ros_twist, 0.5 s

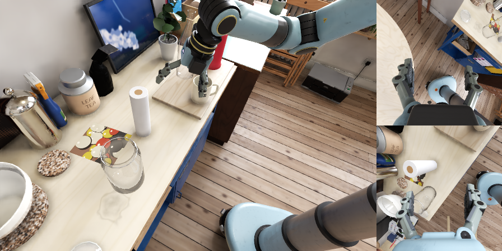R 448 -455 1087, 24 -17 -95, -93 24 -28, 104. L 487 255 1065, 44 -40 -80, -27 -91 30, 104. Camera 603 -40 1482, -27 -55 -79, -94 32 10

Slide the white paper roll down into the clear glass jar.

right_twist: {linear: {x: 0.084, y: -0.054, z: -0.025}, angular: {x: -0.28, y: 0.13, z: 0.66}}
right_gripper: {position: 0.104}
left_twist: {linear: {x: 0.000, y: 0.000, z: 0.000}, angular: {x: 0.00, y: 0.00, z: 0.00}}
left_gripper: {position: 0.104}
